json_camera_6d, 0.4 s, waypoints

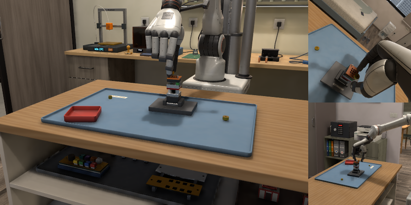R 55 -110 918, 0 96 29, -25 28 -93, 20, tips 21 37 177, 22 95 178, 9 62 105, -14 57 94, -31 56 84. Base. Camera 312, 1 -95 -30
{"arm": {"position": [0.055, -0.110, 0.918], "rotation": [0.968, 0.077, -0.240, -0.253, 0.277, -0.927], "gripper": 0.020, "thumb": [0.021, 0.037, 0.177], "index": [0.022, 0.095, 0.178], "middle": [0.009, 0.062, 0.105], "ring": [-0.014, 0.057, 0.094], "little": [-0.031, 0.056, 0.084]}, "base": [0.000, 0.000, 0.000]}

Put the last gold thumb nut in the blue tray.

{"arm": {"position": [0.056, -0.110, 0.918], "rotation": [0.968, 0.077, -0.241, -0.252, 0.277, -0.927], "gripper": 0.008, "thumb": [0.022, 0.045, 0.177], "index": [0.023, 0.084, 0.179], "middle": [0.009, 0.062, 0.105], "ring": [-0.014, 0.057, 0.094], "little": [-0.030, 0.055, 0.083]}, "base": [0.000, 0.000, 0.000]}
